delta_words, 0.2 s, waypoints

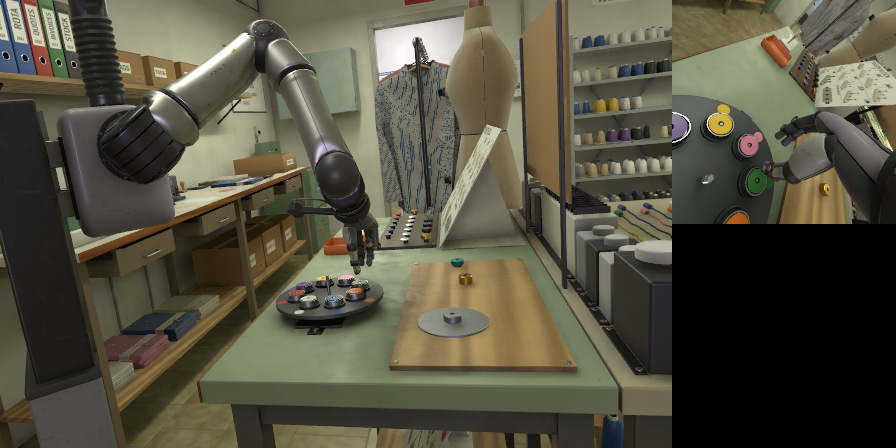R 18 250 855, 0 100 0, 37 0 93, 34, tips 13 16 105, 20 62 106, 5 62 105, -8 34 55. Base. Camera 304, -2 20 98, 99 11 0

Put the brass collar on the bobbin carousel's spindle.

R right 62 up 5 near 5 tipaway 0t500499500i500500500m500500500r500500500 B500500500
